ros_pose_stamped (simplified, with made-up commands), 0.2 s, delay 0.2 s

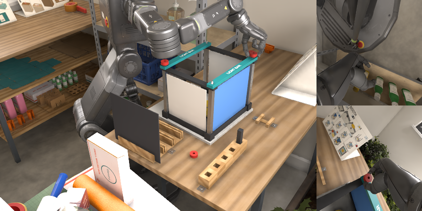R 373 -475 1069, 0 0 -100, 92 -40 0, 14, tips 15 27 124, 15 66 125, 7 45 64, -10 43 57, -22 41 52. L 55 309 389, 14 72 -68, -8 69 72, 27, tips 15 -17 124, 15 -76 126, 7 -44 74, -10 -40 66, -21 -39 59. Base. Camera -322 -1467 1629, 24 79 -56, 95 -32 -5
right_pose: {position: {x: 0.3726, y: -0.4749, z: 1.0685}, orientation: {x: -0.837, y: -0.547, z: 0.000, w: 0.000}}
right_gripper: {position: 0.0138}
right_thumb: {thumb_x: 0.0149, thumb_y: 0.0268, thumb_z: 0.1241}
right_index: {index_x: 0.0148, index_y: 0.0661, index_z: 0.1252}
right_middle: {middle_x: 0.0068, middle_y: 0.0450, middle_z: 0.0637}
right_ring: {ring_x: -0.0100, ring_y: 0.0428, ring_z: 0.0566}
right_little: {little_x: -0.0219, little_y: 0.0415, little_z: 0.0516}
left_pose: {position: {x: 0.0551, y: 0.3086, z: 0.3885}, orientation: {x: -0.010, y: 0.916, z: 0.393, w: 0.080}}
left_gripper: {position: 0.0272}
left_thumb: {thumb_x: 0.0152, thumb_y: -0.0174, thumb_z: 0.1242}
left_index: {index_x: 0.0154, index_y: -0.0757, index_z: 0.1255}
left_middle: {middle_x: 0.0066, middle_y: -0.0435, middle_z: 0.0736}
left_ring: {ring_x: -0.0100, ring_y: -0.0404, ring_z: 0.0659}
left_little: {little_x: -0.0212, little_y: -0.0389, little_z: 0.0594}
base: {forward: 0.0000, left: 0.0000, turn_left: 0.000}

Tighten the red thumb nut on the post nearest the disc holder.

right_pose: {position: {x: 0.3738, y: -0.4754, z: 1.0687}, orientation: {x: -0.981, y: -0.194, z: -0.003, w: -0.004}}
right_gripper: {position: 0.0000}
right_thumb: {thumb_x: 0.0154, thumb_y: 0.0296, thumb_z: 0.1235}
right_index: {index_x: 0.0150, index_y: 0.0628, index_z: 0.1246}
right_middle: {middle_x: 0.0068, middle_y: 0.0451, middle_z: 0.0639}
right_ring: {ring_x: -0.0100, ring_y: 0.0428, ring_z: 0.0558}
right_little: {little_x: -0.0212, little_y: 0.0412, little_z: 0.0513}
left_pose: {position: {x: 0.0554, y: 0.3085, z: 0.3886}, orientation: {x: -0.010, y: 0.916, z: 0.393, w: 0.080}}
left_gripper: {position: 0.0269}
left_thumb: {thumb_x: 0.0153, thumb_y: -0.0172, thumb_z: 0.1242}
left_index: {index_x: 0.0149, index_y: -0.0750, index_z: 0.1258}
left_middle: {middle_x: 0.0066, middle_y: -0.0435, middle_z: 0.0737}
left_ring: {ring_x: -0.0100, ring_y: -0.0404, ring_z: 0.0651}
left_little: {little_x: -0.0209, little_y: -0.0389, little_z: 0.0595}
base: {forward: -0.0001, left: 0.0000, turn_left: 0.000}
